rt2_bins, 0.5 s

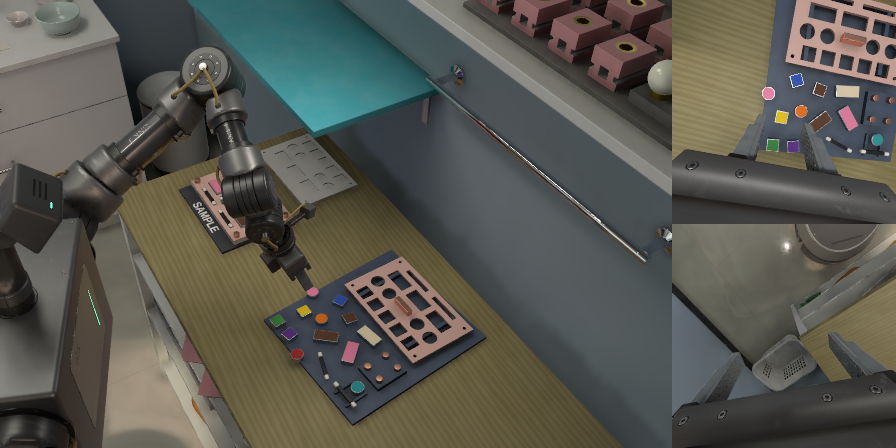R 416 -451 257, 0 0 -100, 0 100 0, 110. L 499 244 132, 31 13 -94, 39 -92 0, 45. Base. Camera 421 -803 1289, 10 71 -69, 99 -14 0

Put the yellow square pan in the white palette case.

0 128 128 128 128 128 128 0 123 128 83 154 67 126 172 128 128 128
